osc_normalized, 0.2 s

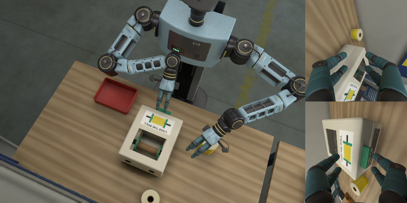R 371 -13 182, 67 9 -73, -73 -9 -68, 75, tips 19 -45 131, 19 46 131, -19 45 131, -19 -45 131. L 534 196 203, 69 -44 -57, 49 -31 82, 42, tips 19 29 131, 19 -29 131, -19 -29 131, -19 29 131. Base. Camera 867 122 1315, -39 -15 -91, -39 92 2

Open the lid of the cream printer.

[0.036, 0.005, -0.134, 0.000, 0.000, 0.000, -0.34, 0.000, 0.000, 0.000, 0.000, 0.000, 0.000, 0.000, 0.000, 0.000, 0.000, 0.000, 0.000, 0.000, 0.000, 0.000, 0.000, 0.000, 0.000, 0.25, 0.000, 0.000, 0.000, 0.000, 0.000, 0.000, 0.000, 0.000, 0.000, 0.000, 0.000, 0.000, 0.000, 0.000, 0.000]
